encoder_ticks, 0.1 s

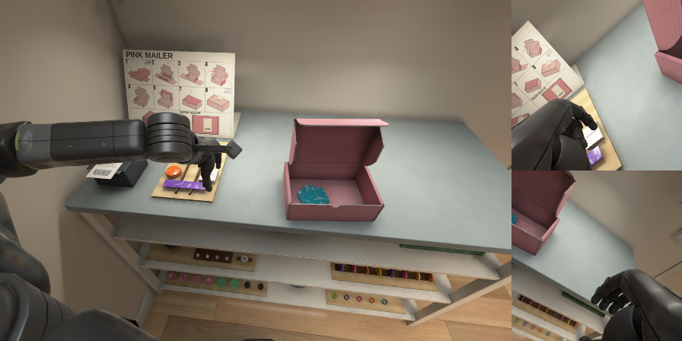R joints 77 94 -66 135 73 -61 37, 368 -328 1051, 8 2 -100, 98 18 8, 44, tips 15 17 124, 21 77 126, 4 76 125, -12 77 122, -27 79 109. L joints 89 73 -91 132 51 -78 77, 408 291 982, 0 0 -100, -97 -23 0, 42, tips 15 -8 124, 15 -87 125, 6 -44 75, -10 -41 66, -21 -39 60. Torso joints 315. Base. Head 23 44. Camera 78 31 1409, 65 28 -71, 38 -92 -1
2919,3115,1297,3588,2884,1357,2472,44,15,17,124,21,77,126,4,76,125,-12,77,122,-27,79,109,3056,2880,1013,3552,2627,1165,2923,42,15,-8,124,15,-87,125,6,-44,75,-10,-41,66,-21,-39,60,315,0,0,2048,2306,2549

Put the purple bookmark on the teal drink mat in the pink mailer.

2916,3114,1293,3589,2878,1361,2474,45,15,17,124,21,77,126,4,76,125,-12,76,121,-27,79,109,3046,2963,994,3502,2630,1252,2843,36,15,-13,124,15,-84,126,6,-44,73,-10,-40,66,-21,-39,59,318,0,0,2048,2306,2549
